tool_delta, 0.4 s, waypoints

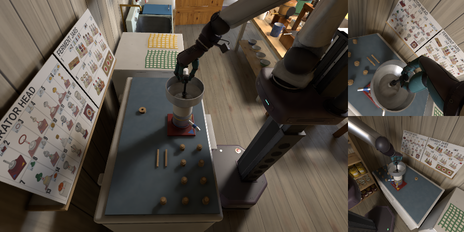R 67 465 593, -2 100 -3, -95 -3 -31, 15, tips 15 29 124, 24 59 126, 7 60 125, -10 43 56, -22 42 51. Base. Camera 801, 3 77 64, 100 -4 0

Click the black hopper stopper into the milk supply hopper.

R499499518499500500486t503523492i498488496m499489495r500500500l500500500 B500500500
